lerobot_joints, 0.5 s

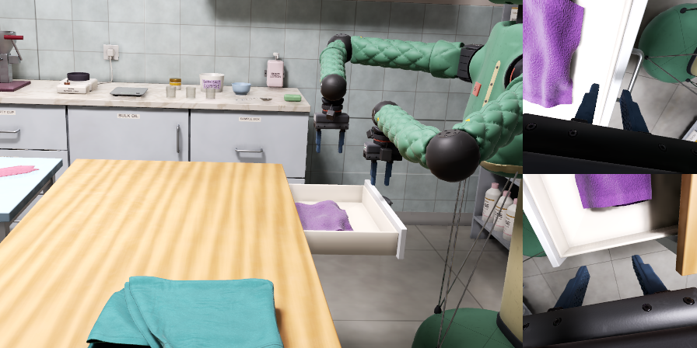R joints 93 42 -102 123 86 -80 -9, 616 -98 882, 0 0 -100, 100 1 0, 64. L joints 73 45 -90 137 72 -91 2, 488 99 831, 0 0 -100, -100 0 0, 32. Torso joints 619. Base. Camera 996 1898 1375, -7 -96 -28, -100 6 4
{"right_j1.pos": 92.9, "right_j2.pos": 42.1, "right_j3.pos": -102.2, "right_j4.pos": 123.2, "right_j5.pos": 85.8, "right_j6.pos": -80.3, "right_j7.pos": -9.1, "right_grip.pos": 58, "left_j1.pos": 73.0, "left_j2.pos": 45.0, "left_j3.pos": -90.1, "left_j4.pos": 137.2, "left_j5.pos": 72.3, "left_j6.pos": -90.5, "left_j7.pos": 1.9, "left_grip.pos": 29, "t1.pos": 619.0, "forward.pos": 0.0, "left.pos": 0.0, "turn_left.pos": 0.0}

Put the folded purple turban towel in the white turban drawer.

{"right_j1.pos": 92.9, "right_j2.pos": 42.1, "right_j3.pos": -102.2, "right_j4.pos": 123.2, "right_j5.pos": 85.8, "right_j6.pos": -80.3, "right_j7.pos": -9.1, "right_grip.pos": 58, "left_j1.pos": 69.7, "left_j2.pos": 42.3, "left_j3.pos": -92.6, "left_j4.pos": 140.3, "left_j5.pos": 67.4, "left_j6.pos": -91.2, "left_j7.pos": 7.5, "left_grip.pos": 29, "t1.pos": 619.0, "forward.pos": 0.0, "left.pos": 0.0, "turn_left.pos": 0.0}
